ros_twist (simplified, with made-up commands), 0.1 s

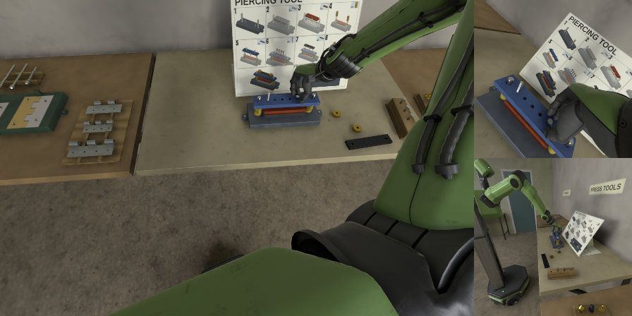R 547 -416 101, -1 1 -100, 100 -6 -1, 23, tips 15 28 125, 24 66 126, 7 66 126, -10 40 66. Base. Camera 113 -25 615, 48 -19 -86, -37 -93 0

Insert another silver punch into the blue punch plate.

twist: {linear: {x: 0.000, y: -0.001, z: 0.030}, angular: {x: 0.05, y: -0.01, z: 0.13}}
gripper: {position: 0.023}
thumb: {thumb_x: 0.000, thumb_y: 0.000, thumb_z: 0.000}
index: {index_x: 0.000, index_y: 0.000, index_z: 0.000}
middle: {middle_x: 0.000, middle_y: 0.000, middle_z: 0.000}
ring: {ring_x: 0.000, ring_y: 0.000, ring_z: 0.000}
cmd_vel: {linear: {x: 0.000, y: 0.000}, angular: {z: 0.00}}
